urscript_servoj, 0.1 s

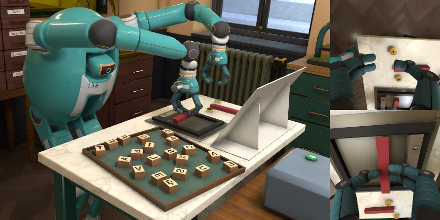R joints 121 30 -95 67 -71 75 62, 567 26 35, 0 5 -100, -100 4 0, 16, tips 0 -18 130, 12 15 131, -12 15 131. L joints 117 84 -95 99 -75 80 37, 509 327 80, -1 0 -100, 100 -2 -1, 35, tips 0 26 130, 12 -26 131, -12 -26 131. Torso joints 415. Base. Camera 1274 -1071 523, -55 76 -34, 79 61 6
servoj([2.1174, 0.5155, -1.6616, 1.1664, -1.2336, 1.3005, 1.0735]) # right
rq_move(222) # right
set_thumb([0.000, -0.018, 0.130]) # right
set_index([0.012, 0.015, 0.131]) # right
set_middle([-0.012, 0.015, 0.131]) # right
servoj([2.0398, 1.4634, -1.6515, 1.7345, -1.3092, 1.4048, 0.6396]) # left
rq_move(184) # left
set_thumb([0.000, 0.026, 0.130]) # left
set_index([0.012, -0.026, 0.131]) # left
set_middle([-0.012, -0.026, 0.131]) # left
set_torso([0.415])
set_base([0.000, 0.000, 0.0000])

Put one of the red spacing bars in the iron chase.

servoj([2.1113, 0.5211, -1.6641, 1.1752, -1.2375, 1.2929, 1.0741]) # right
rq_move(252) # right
set_thumb([0.000, -0.008, 0.124]) # right
set_index([0.012, 0.007, 0.127]) # right
set_middle([-0.012, 0.008, 0.127]) # right
set_thumb([0.000, 0.027, 0.130]) # left
